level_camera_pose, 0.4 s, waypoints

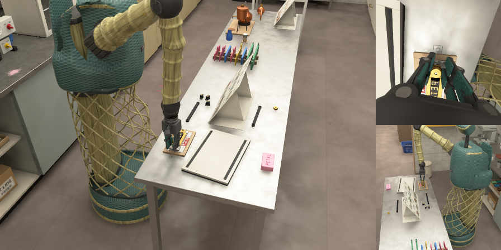R -83 1096 1311, 1 100 -1, -88 1 48, 25. Base. Camera 1149, 0 60 80, 100 1 0
R479774578501600499412501548025 B500500500

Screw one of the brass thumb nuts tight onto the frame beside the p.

R478774579501600499436501577015
